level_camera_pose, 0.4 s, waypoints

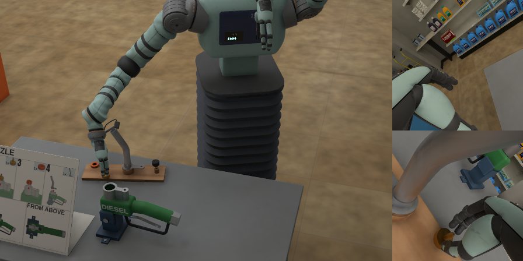R -344 1220 1617, 0 100 0, 20 0 -98, 20, tips 13 23 105, 20 56 105, 5 55 105. L 186 680 1528, 0 100 0, -11 0 99, 81, tips 13 10 103, 18 -89 104, 3 -90 105. Base. Camera 1262, -1 55 84, 100 1 0
R414805654500600500520500402020t500500500i500500500m500500500 L546670632500600500489500599081t500500500i500500500m500500500 B500500500

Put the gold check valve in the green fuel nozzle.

R414805654500600499518499402016t500503500i500497500m500497500 L547670632500600500489500599081
